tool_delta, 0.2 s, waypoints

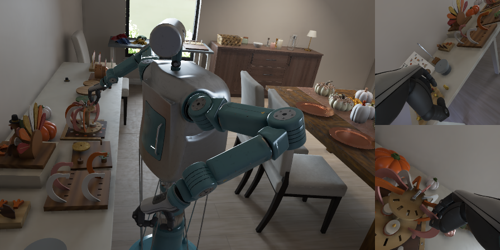R -498 744 1737, -6 100 5, -95 -7 30, 3, tips 15 37 124, 24 56 126, 6 55 125. L -27 626 620, 0 100 0, 100 0 -9, 20, tips 17 -22 106, 17 -71 108, 6 -44 74. Base. Camera 907, 5 43 90, 99 -11 0

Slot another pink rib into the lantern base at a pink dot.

R501500489500500500509t500497500i500505500m500506500 L500500500500500500499t501501501m500500499 B500499500
